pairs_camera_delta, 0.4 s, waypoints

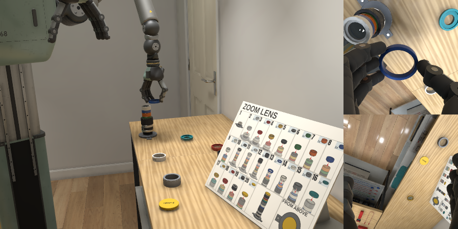R -255 -217 978, 4 97 24, 77 -19 61, 126, tips 0 -75 145, 23 74 147, 0 74 147, -23 74 147. L -75 -73 1625, 5 97 24, 87 8 -48, 50, tips 0 31 145, 23 -27 146, 0 -36 147, -23 -30 147. Base. Camera 1363, -5 -97 -24

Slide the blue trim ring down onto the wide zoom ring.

R: position x=+0 y=+0 z=+0 rotation rx=-0.1 ry=+0.0 rz=+0.0 | L: position x=-62 y=-20 z=+32 rotation rx=-0.2 ry=-0.2 rz=+0.2 grip=-15 thumb thumb_x=+0 thumb_y=-9 thumb_z=-2 index index_x=+0 index_y=+1 index_z=+0 middle middle_x=+0 middle_y=+10 middle_z=-2 ring ring_x=+0 ring_y=+4 ring_z=-1 | base forward=+0 left=+0 turn_left=+0.0
